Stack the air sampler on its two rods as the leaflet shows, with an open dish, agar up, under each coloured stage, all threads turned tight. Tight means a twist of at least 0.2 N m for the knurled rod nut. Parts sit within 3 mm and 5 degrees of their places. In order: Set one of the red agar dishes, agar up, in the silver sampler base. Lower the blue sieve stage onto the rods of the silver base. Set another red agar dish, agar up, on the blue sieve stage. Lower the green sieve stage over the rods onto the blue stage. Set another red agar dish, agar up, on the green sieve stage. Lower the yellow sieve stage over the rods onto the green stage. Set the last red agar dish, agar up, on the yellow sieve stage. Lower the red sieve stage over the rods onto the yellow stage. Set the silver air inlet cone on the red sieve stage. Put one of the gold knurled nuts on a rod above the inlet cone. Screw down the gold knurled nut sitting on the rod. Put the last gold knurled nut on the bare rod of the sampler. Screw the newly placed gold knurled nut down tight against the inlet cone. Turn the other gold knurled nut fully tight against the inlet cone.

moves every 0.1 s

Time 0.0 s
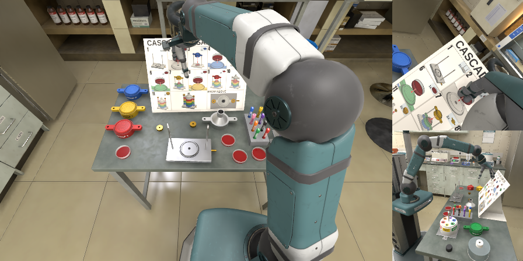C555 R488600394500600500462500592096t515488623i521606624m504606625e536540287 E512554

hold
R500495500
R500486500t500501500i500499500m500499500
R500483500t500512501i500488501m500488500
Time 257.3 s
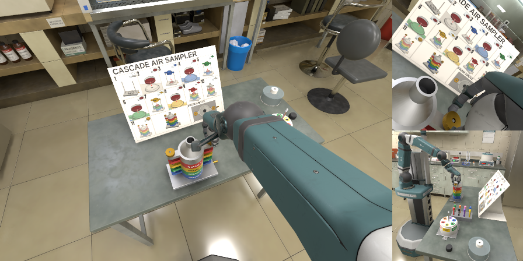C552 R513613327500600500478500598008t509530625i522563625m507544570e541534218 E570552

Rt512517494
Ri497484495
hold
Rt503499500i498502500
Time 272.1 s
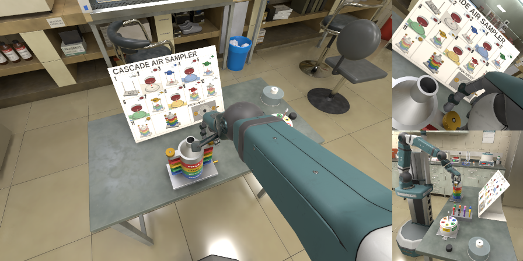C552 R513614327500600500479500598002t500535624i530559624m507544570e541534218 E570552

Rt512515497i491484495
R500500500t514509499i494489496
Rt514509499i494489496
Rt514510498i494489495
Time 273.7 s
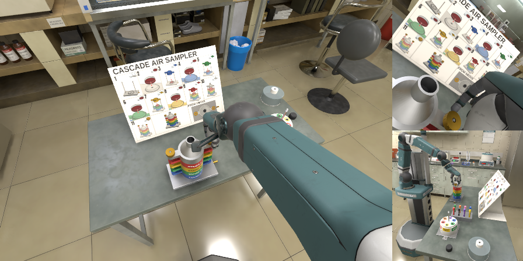C552 R513614327500600500479500598016t508525625i522568625m507544570e541534218 E570552

Rt486508500i514492500
Rt495510499i506491499
Rt505513498i496488497
Rt512516497i491485495
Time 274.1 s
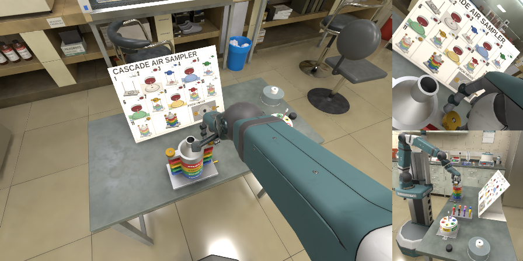C552 R513614327500600500479500598001t501535624i529559624m507544570e541534218 E570552

Rt515510499
Rt514509499i494489496
Rt514510498
Rt513511497i494488495
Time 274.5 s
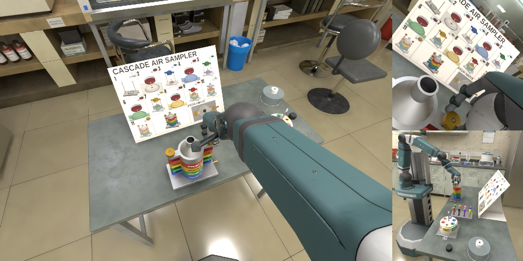C552 R513614327500600500478500598004t504533624i527560625m507544570e541534218 E570552

Rt513513496i493488494
Rt514514495
Rt513515495i494486494
Rt512516495
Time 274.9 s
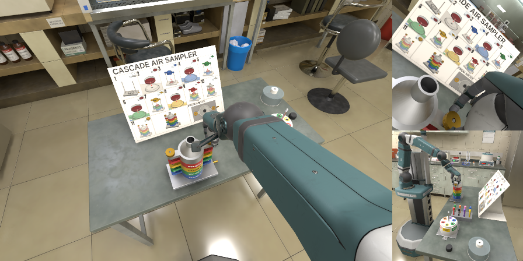C552 R513614327500600500478500598009t509530624i521563625m507544570e541534218 E570552

hold
Rt504500499i498501500
Rt502497499i499503500
Rt502495499i499505500
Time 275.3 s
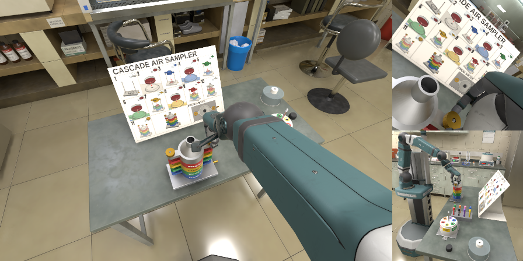C552 R513614327500600500478500598014t514527624i516567625m507544570e541534218 E570552

Rt499497500i502503500
Rt492500500i507500500
Rt487504500i513496500
Rt486507500i513493500
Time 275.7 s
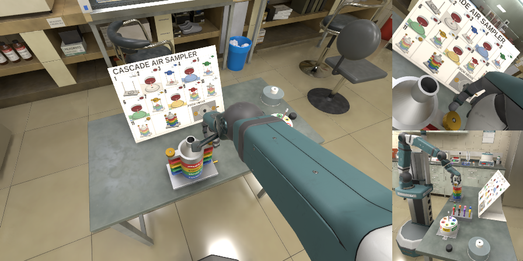C552 R513614327500600500479500598013t504527624i526566625m507544570e541534218 E570552

Rt492508500i508492500
Rt501511499i499490498
Rt510515499i493486496
Rt513516498i492485495
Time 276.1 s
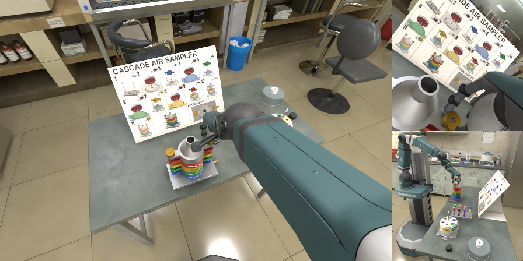C552 R513614327500600500479500598001t501535624i529559625m507544570e541534218 E570552

Rt514510499i494488496
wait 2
Ri494488495
hold
Rt512511498i494488495
